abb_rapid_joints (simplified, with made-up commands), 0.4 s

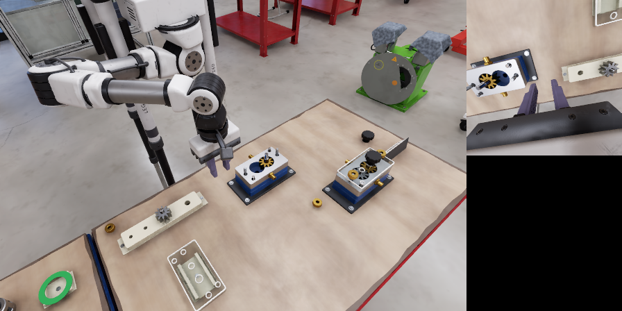R joints 83 101 -82 129 -76 89 46, 586 -106 118, 0 1 -100, 1 -100 -1, 28. Torso joints 635. Base. Camera 988 -297 615, -60 35 -72, 57 82 -7
MoveAbsJ [83.4,100.9,-82.0,129.4,-76.1,89.0,46.3], v10, fine, tool0;
g_MoveTo 28.0;
Set_torso [634.7];
Set_base [0.0,0.0,0.0];

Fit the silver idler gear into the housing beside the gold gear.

MoveAbsJ [96.4,98.2,-83.7,123.1,-79.3,90.8,26.8], v300, fine, tool0;
Set_base [0.1,0.0,0.0];
